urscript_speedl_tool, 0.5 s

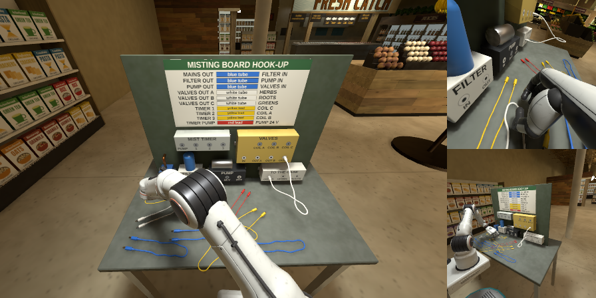R -170 765 569, -1 93 37, 100 0 3, 11, tips 25 44 155, 25 90 157, 9 62 105, -14 57 94, -31 56 85. Base. Camera 1584, 0 59 81, 100 0 0

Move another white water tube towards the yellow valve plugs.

speedl(in_tool([0.008, 0.028, 0.073, 0.00, 0.00, 0.00]), a=5)
rq_move(235)
set_thumb([0.000, 0.000, 0.000])
set_index([0.000, 0.000, 0.000])
set_middle([0.000, 0.000, 0.000])
set_ring([0.000, 0.000, 0.000])
set_little([0.000, 0.000, 0.000])
set_base([0.000, 0.000, 0.000])
